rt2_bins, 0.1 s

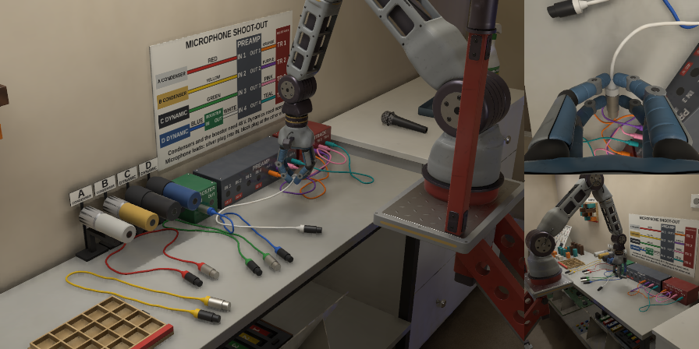R 664 -30 101, 0 0 -100, 94 33 0, 2, tips 19 -8 146, 18 10 146, -18 16 146, -18 -14 146. Base. Camera -308 1359 866, 56 -72 -41, -79 -62 0

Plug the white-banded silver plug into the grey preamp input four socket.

0 137 124 128 129 128 168 255 128 128 128 128 128 128 128 128 128 128 128 128 128 128 128
